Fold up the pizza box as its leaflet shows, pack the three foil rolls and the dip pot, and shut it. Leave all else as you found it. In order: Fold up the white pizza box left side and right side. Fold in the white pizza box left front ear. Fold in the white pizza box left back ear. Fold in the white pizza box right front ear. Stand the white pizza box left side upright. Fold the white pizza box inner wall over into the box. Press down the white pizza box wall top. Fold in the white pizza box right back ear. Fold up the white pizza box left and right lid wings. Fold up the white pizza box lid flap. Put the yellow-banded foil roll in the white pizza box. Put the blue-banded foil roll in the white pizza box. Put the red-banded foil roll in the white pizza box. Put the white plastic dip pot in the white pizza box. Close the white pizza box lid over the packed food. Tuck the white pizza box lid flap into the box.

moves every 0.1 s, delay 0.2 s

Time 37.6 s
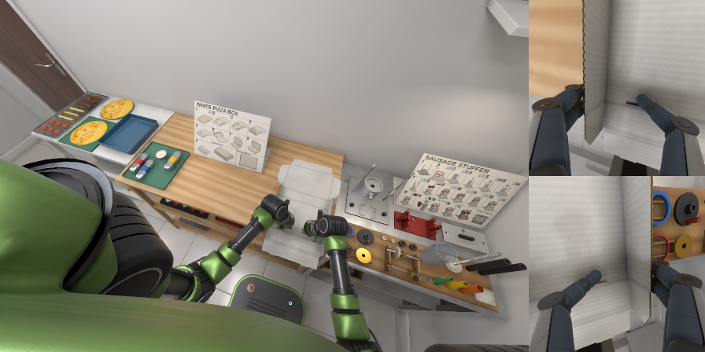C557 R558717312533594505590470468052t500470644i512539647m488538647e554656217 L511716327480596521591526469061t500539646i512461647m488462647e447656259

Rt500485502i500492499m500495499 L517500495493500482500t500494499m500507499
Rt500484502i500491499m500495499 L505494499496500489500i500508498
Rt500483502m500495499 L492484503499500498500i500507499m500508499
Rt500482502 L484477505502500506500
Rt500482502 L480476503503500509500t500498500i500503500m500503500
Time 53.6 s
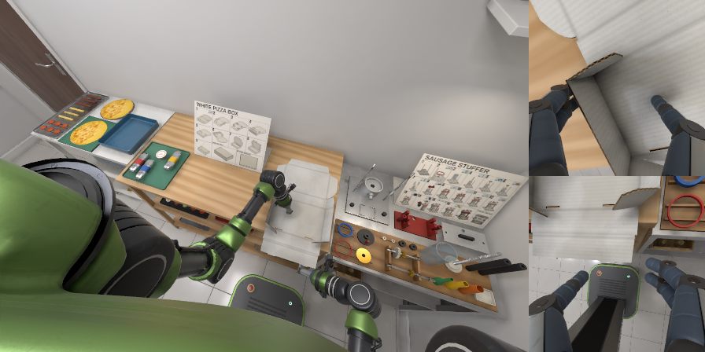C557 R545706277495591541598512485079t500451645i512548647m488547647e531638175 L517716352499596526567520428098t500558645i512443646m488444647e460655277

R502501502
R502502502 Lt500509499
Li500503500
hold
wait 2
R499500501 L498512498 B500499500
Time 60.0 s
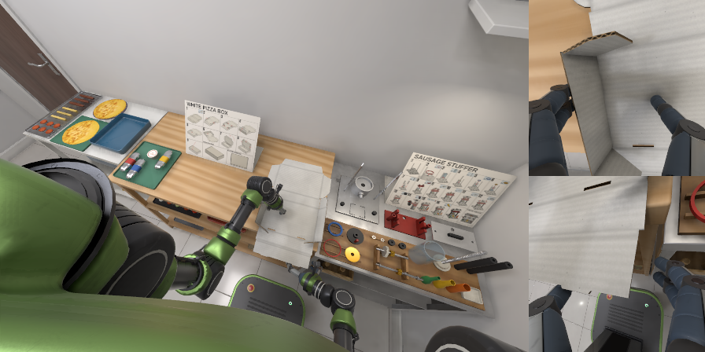C557 R538734285485575564596526492104t500439645i512560647m488560647e536645184 L506717347496597523585516450097t500557646i512443646m488444647e452656267

L503509507503519506500
L503509508503521507500t500504500
L503508507503521508500t500504500
L502508506503520508500t500504501i500502500
L501509504503515507500
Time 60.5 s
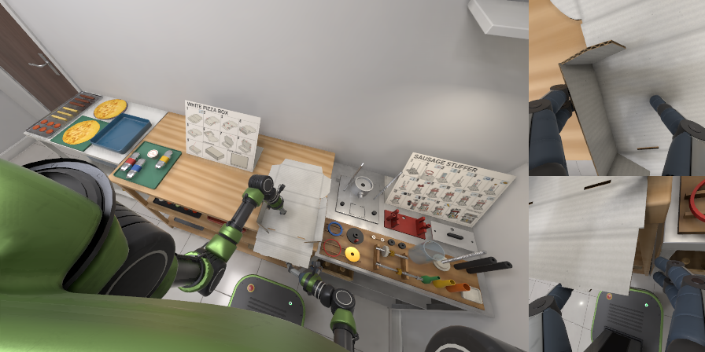C557 R538734286485575564596526492104t500439645i512560647m488560647e536645185 L508717349499597526577517439097t500556645i512442647m488444647e454656270

hold
L498510499i500503500
hold
Lt500500501
hold
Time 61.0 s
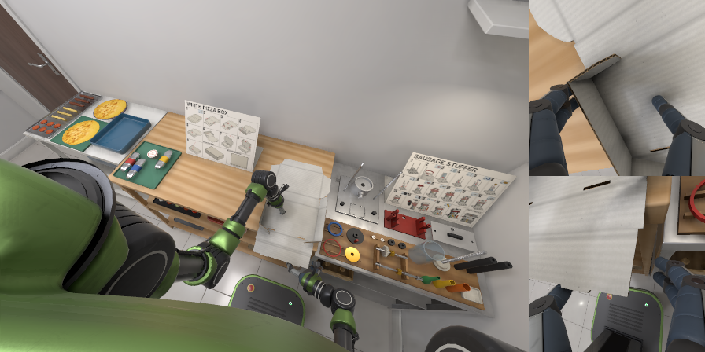C557 R538734285485575564596526492104t500439645i512560647m488560647e536645185 L509716351500596527565520427100t500560645i512442647m488444647e456655274

Lt500499501
hold
R500500501
Lt500498501i500503501
hold
R500500501
hold
Lt500497501
hold
R501491501500500499500t500499500i500502500m500502500 Li500504500
R501476502500500498500
R502462504500501497500t500499500 Lt500497502
R503455506t500499500
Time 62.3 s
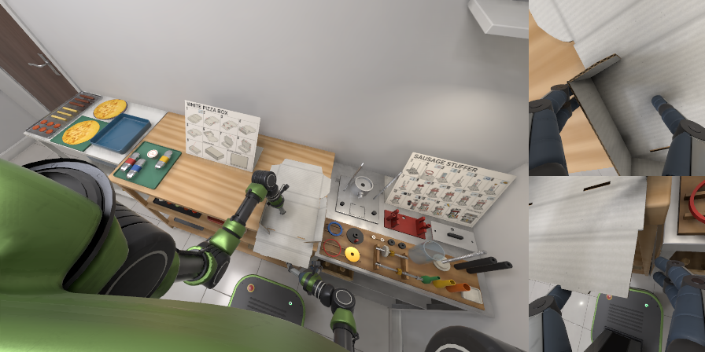C557 R538733286485575564596526492104t500438645i512560647m488560647e536645185 L509716351500596527565520427099t500559645i512443647m488444647e456655274

R505454511497502502500
R509455517494503507500t500499500 Lt500496501
R514461523490501511500
R520470527488497511500t500499500 Lt500495501i500507501
R524478530487492510500 Li500508501
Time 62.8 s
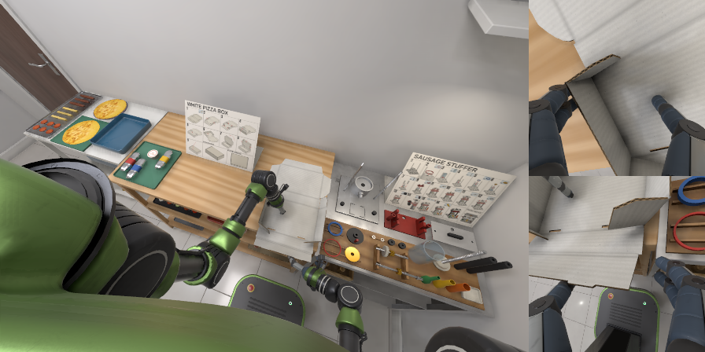C557 R540717289486577562596525489107t500437646i512561647m488561647e535642180 L509716352500596526565520427100t500559646i512440646m488444647e456655274

R525484532486489509500 Lt500495501i500508501
R521489532487488508500t500502501 Lt500495501
R515492533489487507500 Lt500495501
R505496531493489506500
R492498527497493505500t500504501 Lt500494502i500507501
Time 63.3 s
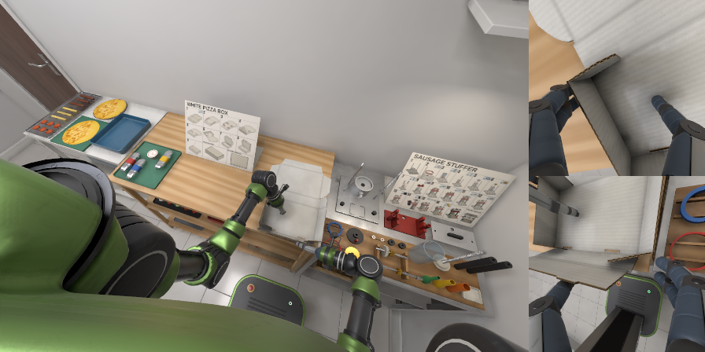C557 R548707300470584545593537494109t500435645i512561647m488561647e539652200 L509716351500596527565520427099t500559645i512443646m488444647e456655274

R485500522500497505500t500504500
R484501518501500504500t500501500
R489501518502501503500t500502501i500496501m500497501
R495502521502500501500t500504501i500493501m500495501
R501504524501498498500t500503500i500494501m500497500
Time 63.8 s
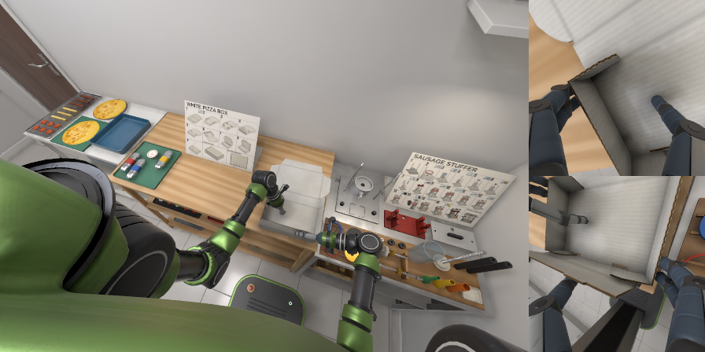C557 R546706309460584537590543501106t500439646i512563646m488561647e547655212 L509716351500596527564520426098t500558645i512443647m488444647e456655274

R504506526500496496500t500502500m500497500
R505508528500493492500i500496501m500499500
R505510528499492489500t500499500i500497501
R504512525499491485500m500501500 L495511497502497504500t500495501
R503514520500492482500i500498501 L493512495501489502500
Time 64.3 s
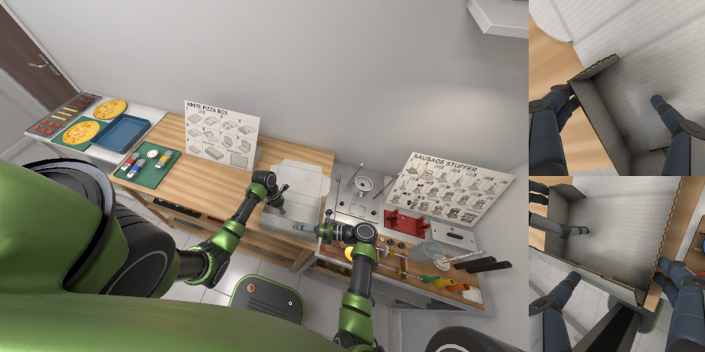C557 R546708318460584537591541505104t500439646i512562646m488559647e551656221 L509716352500596527565520426097t500558646i512443647m488444647e456655275

R502512514500494483500t500501501 L492513492501483501500
Rm500501500 L491513490501478500500
Rt500505502i500496501 L491513490501477499500t500497501i500499500
Rt500509502i500494501m500497500 L491513490500477499500i500495499
Rt500510502i500494501 L492507492500481499500t500500501
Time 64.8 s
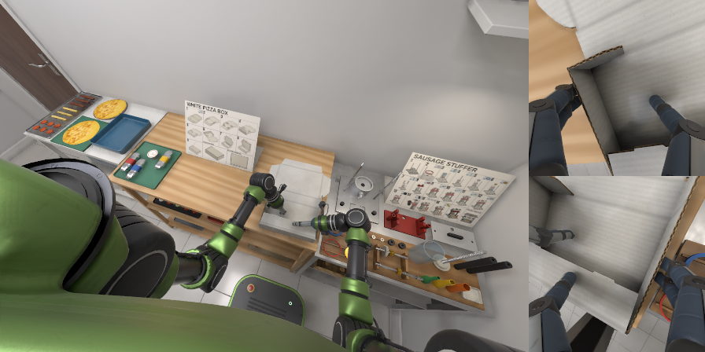C557 R548711325473591533596523515111t500433645i512563647m488559647e554656228 L508717349499597525576517438092t500555646i512449647m488444647e454656271

L494498494499488499500t500501501
R500504501 L494485493500490497500t500502501i500498500
Rt500509502i500494501 L495471490501489494500t500502500
Rm500499500 L495463486502486492500t500503499
Rt500506501i500496500 L494462483502484491500
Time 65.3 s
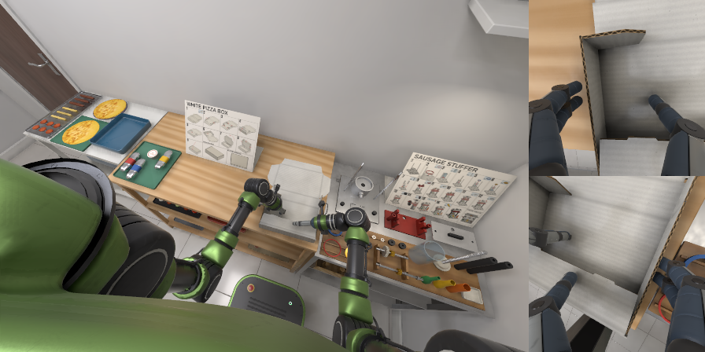C557 R548711325474591532596522515107t500435645i512561647m488557647e554656228 L505716345498598522590511458094t500555647i512444646m488444647e451656264

Rt500504501i500497500m500501500 L494469478502486492500
Rt500503501 L494479472502490493500
Rt500502501i500498501m500502500 L494489462504495495500
Ri500498500 L494495450506498496500
Rt500501500 L493499440507499497500
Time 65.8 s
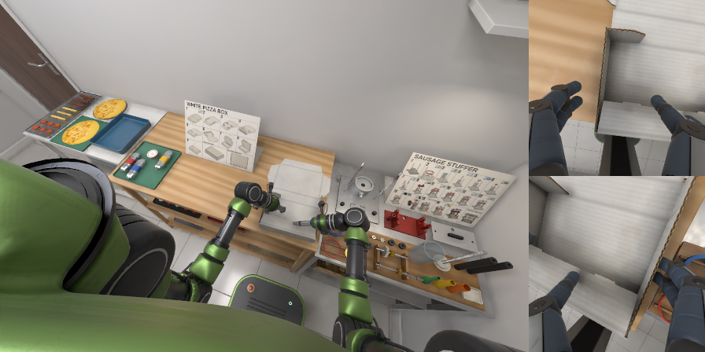C557 R548712325475591533597522514105t500437646i512561646m488557647e554656227 L503702338505597524597501477097t500558646i512443647m488443647e444656252

Rm500501500 L493501436508500497500
L496504443507500498500
L502507456506500498500
Rm500501500 L513515470505500498500
L527525478505500498500
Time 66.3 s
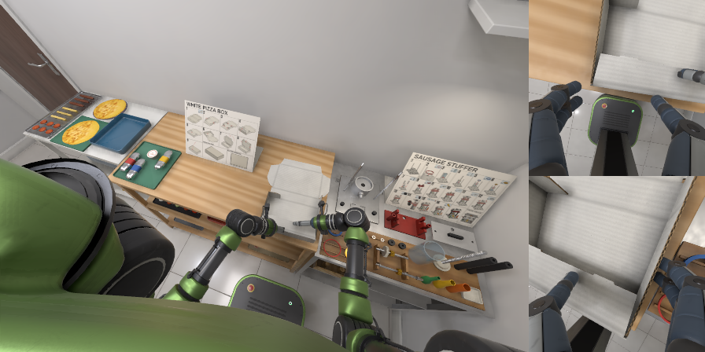C557 R548712325475591533597522515107t500436645i512561646m488558647e554656228 L501702316509594534598498479097t500558646i512443647m488443647e427649232

L539533483505501498500
L546538485505501498500
L541532488
L526520492
L512508496501500499500
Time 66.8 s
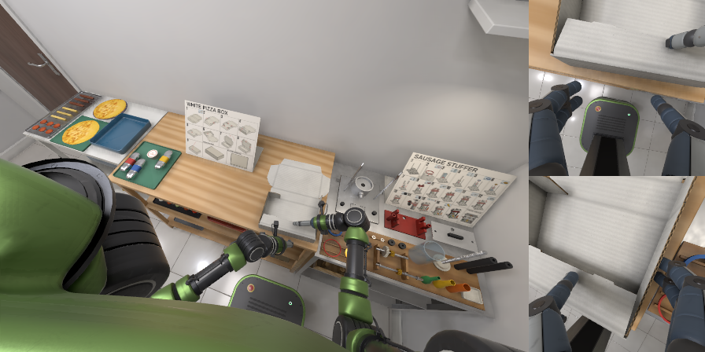C557 R548712325475591532597522515107t500436645i512561646m488559647e554656228 L512712306511591541598498479097t500558646i512443647m488443647e417649240

Ri500499501
hold
L499500499
L499500500
L501501505
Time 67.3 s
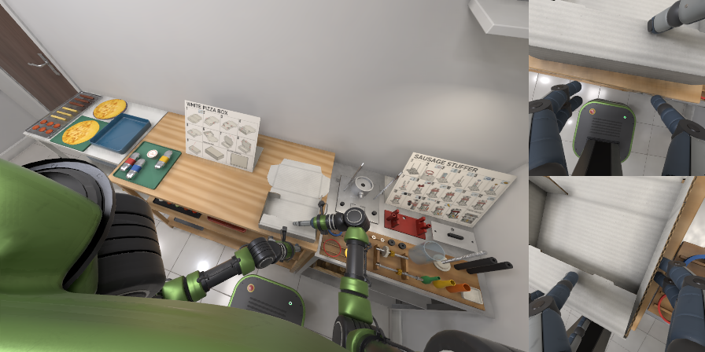C557 R548712325475591532597521515107t500436645i512561647m488559647e554656228 L519717304512590542598497479097t500558646i512443647m488443647e419650246

R500502498500501498500 L503502510
R499502496496505495500 L505502514500499500500
R498503493492509492500 L505501515
R498503490488512489500i500501500m500502500 L503500511
R497503489487514488500t500501500m500503499 L501500506
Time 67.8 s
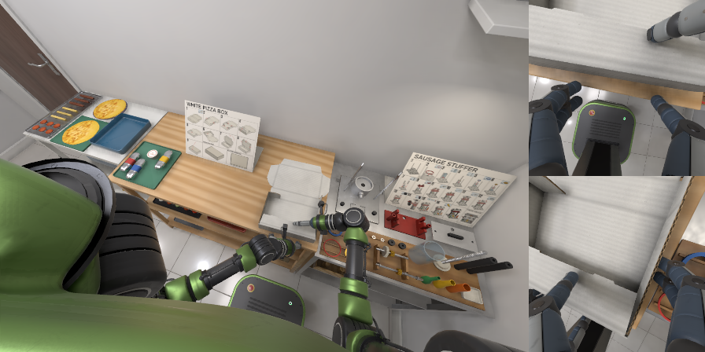C557 R548712325478592531597520511107t500436645i512561647m488559647e554656227 L520718307512590542598497479097t500558646i512443647m488443647e422651246

R498503488486515488500
R498503488486515488500t500501501
R498504488486515488500 L500500499
R497505488486515490500t500502501
R497507488486515494500
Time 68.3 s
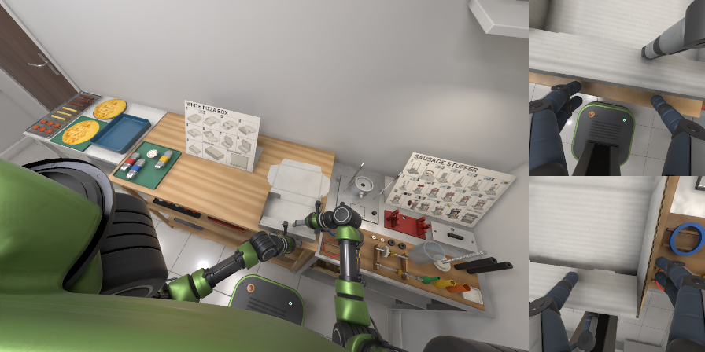C557 R547712321496599515599505489109t500436645i512561647m488562646e553656225 L520718310512590542598497479097t500558646i512443647m488443647e424652246

R497509488485516498500t500503501
R497510487485516501500t500503501
R497511487485517502500t500504501
R498510487486516503500
R498509487488514503500
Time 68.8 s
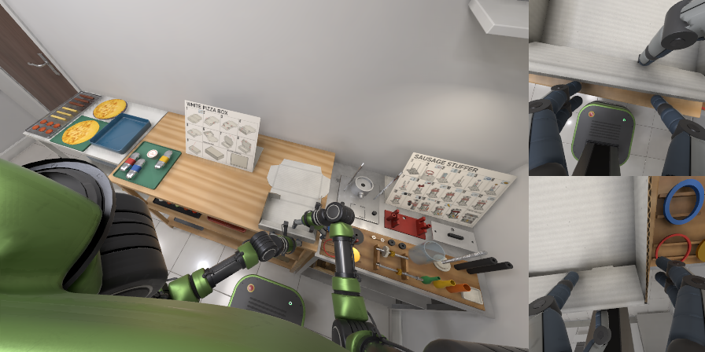C557 R546714316501600495594497467109t500436645i512562647m488562646e554656227 L521718309512590542598497479097t500558646i512443647m488443647e424652246

R497507486491509501500 L500499501
R497505485495504500500 L501500503
R496503484 L502499505
R496502483t500504501 L502499507
R496502482 L502499508
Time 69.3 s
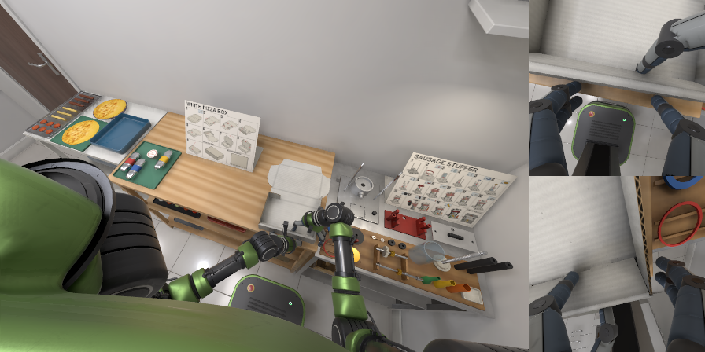C557 R545717312496598483588496453108t500437645i512562647m488562646e554656228 L521718310512590542598497479097t500558646i512444647m488443647e424652246

R495502480 L503499510
hold
Rt500507501
Rt500508501
R497504488t500509501 Lt500501500
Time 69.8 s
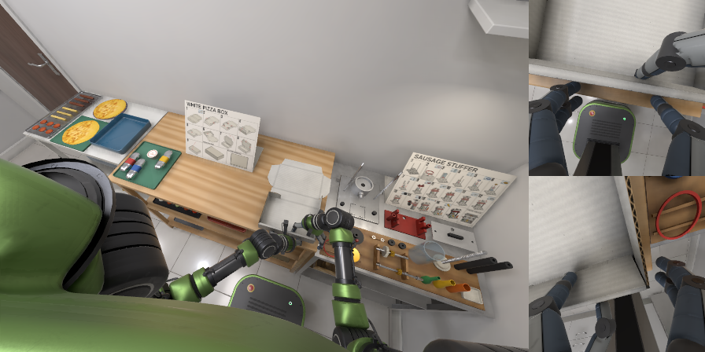C557 R544716309496599485586496449111t500434645i512562647m488562646e553656223 L521718310512591541597497478097t500557645i512442646m488443647e425652246

R497508489t500509502
R498512490t500510502
R498516490 L503499507
R499518491t500510503 Lt500502500i500502501
R500516494t500510503 L502499503
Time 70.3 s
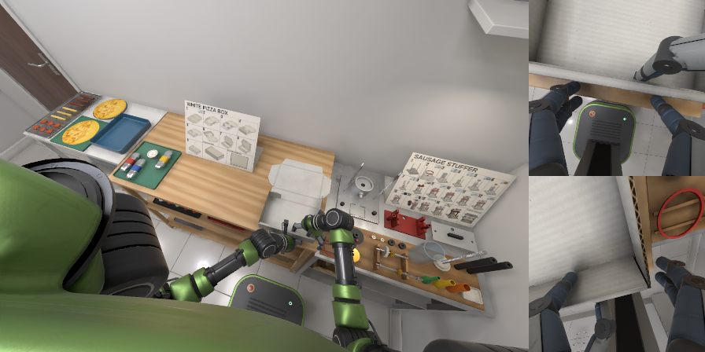C557 R544717309495599485586497449110t500435644i512562647m488562646e553656223 L521718311512591541597497478097t500557645i512442646m488443647e426652246

R501513497 L501499500
R500509497t500511503
Rt500511503
Lt500502500i500501500
R501507494 Li500500499
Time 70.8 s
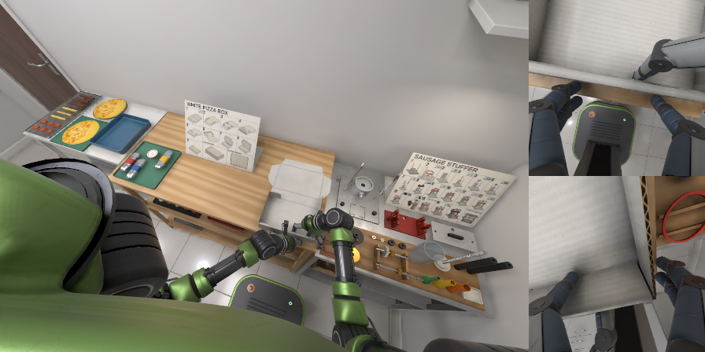C557 R544719310493599485587498451108t500437645i512562647m488562646e554656224 L521718310512590542598497478097t500557645i512444647m488443647e425652246

Lt500502500
hold
R501505494t500509502 Li500499500
R500501496497499497500
R500498497497500497500
R500495499t500508502 L501499501t500502500
R499494497498500498500t500506501 L501499503
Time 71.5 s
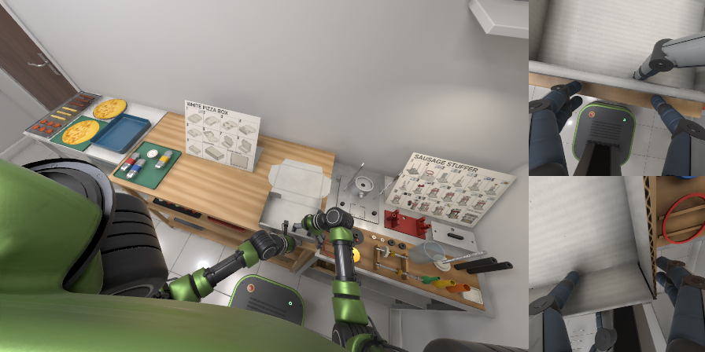C557 R544719310494599484588498452106t500438646i512562647m488562646e554656225 L521718310512590542598497478098t500558646i512443646m488443647e425652246

R498496492t500504500 L501499506500500500500
R496498487t500502500 L500500509500501500500t500499500
R495500482t500501500 L501500512t500498500
R495500482t500501500 L502500513t500498500
Rt500501500 L502500511t500498500
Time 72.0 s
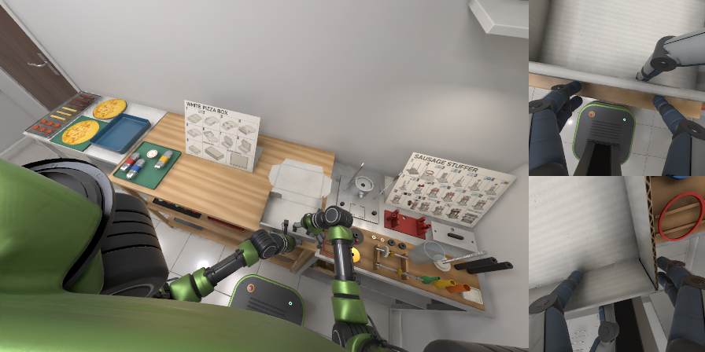C557 R544717310496599483586495450103t500441647i512562647m488562646e553656225 L521718310512590541597497478100t500560645i512444646m488443647e425652246

Rt500502500 L502500509502499500500t500497501
Li500501501
R496503489
R497507490 L503500508i500502501
R497511490t500506501 Li500503501
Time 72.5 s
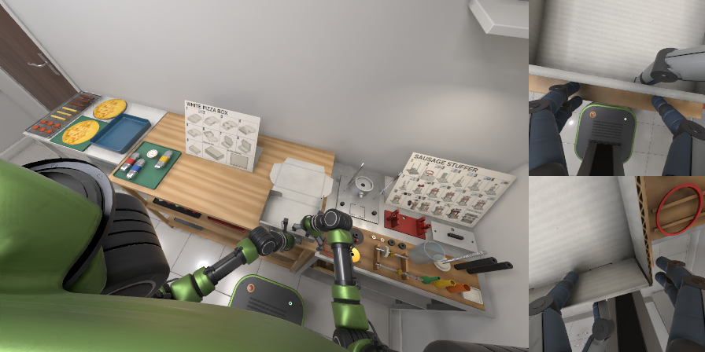C557 R544717308497599484585494447109t500436645i512562647m488562646e553656222 L520718312513591540597497475099t500558645i512441646m488443647e426652245

R497513491 L503499507
R499513494t500507501 L502499504i500504501
R501511498t500506502 L500499500i500505501
R501508501t500506502 L499499497
Rt500506502
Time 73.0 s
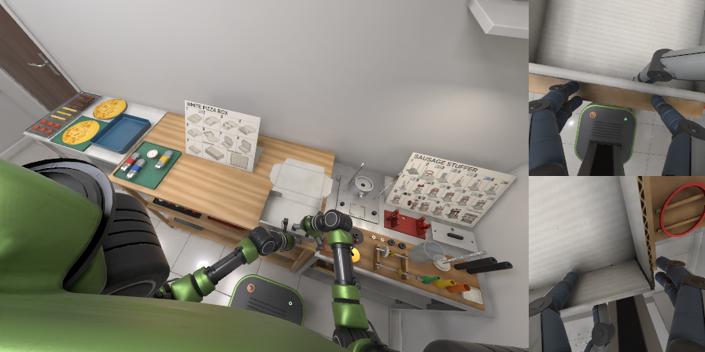C557 R543719309495599485585496447108t500436645i512562647m488562646e553656223 L520718312513590540597497475098t500557646i512441647m488443647e427652245

R501507499 Li500500499
Lt500501500i500498499
hold
Rt500504502
L498498499i500501500m500501500
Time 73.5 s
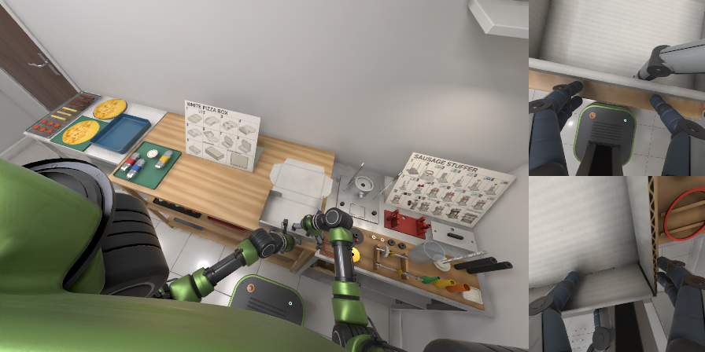C557 R543719310493598484587498451107t500438645i512562647m488562646e554656225 L520718312513590542597497477096t500557646i512445647m488443647e426652246

L489490497498501500500i500501500
L479479496495503501500t500497499i500503500m500503500
Rt500503501 L470468501493502502500t500497500
L468463510492501503500t500490501i500508501m500508501
L474470522492499502500t500498500i500502500m500502500
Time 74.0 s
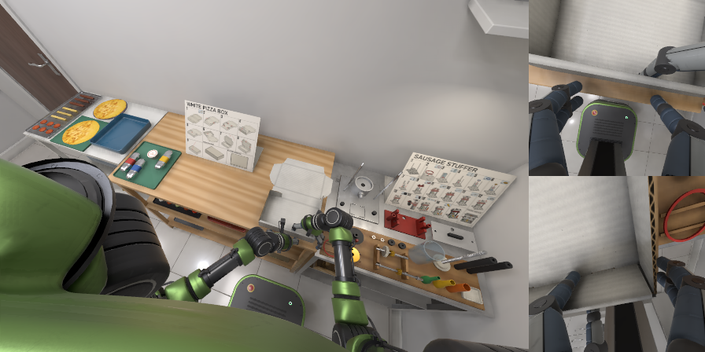C557 R543719310493598484587499451107t500438646i512562647m488562646e553656225 L516714311513591539597497476094t500556646i512445646m488445647e424651243

L483481531492497501500t500491500i500508500m500507500
R501507497t500502501 L492495528t500502499i500499499m500499499
L497505518497498500500i500498500m500499500
L499513508i500497500
L500517503
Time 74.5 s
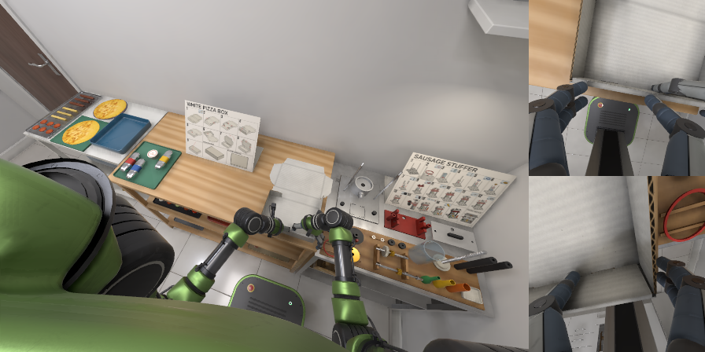C557 R543719310493598484587499451107t500438646i512562647m488562646e553656225 L508705319511595529597496478082t500550646i512451646m488450646e431652239

R501503500498501496500 L500520501
R501497504498502497500 L499525500i500499501
R502489509498502497500 L499525500
R503482512t500502500 L499525500t500501501i500500503
R503483511
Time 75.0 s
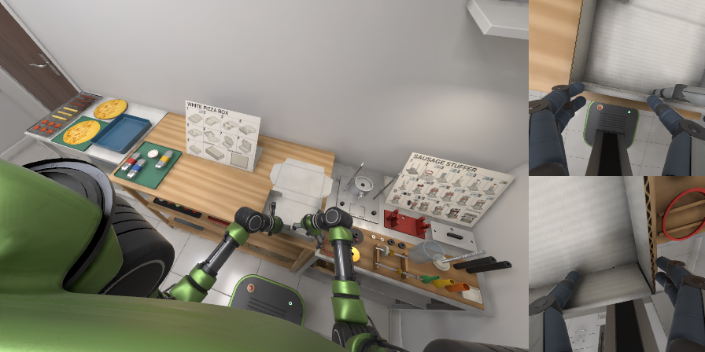C557 R544719312494599484586497450107t500438646i512562647m488562646e554657227 L508707322511594531597496478087t500552645i512448644m488448647e433653241

Rt500498499 Li500500504
R502497504499500500500 Lt500502502
L498523500i500500505
L498518500
Rt500499500 L499512500
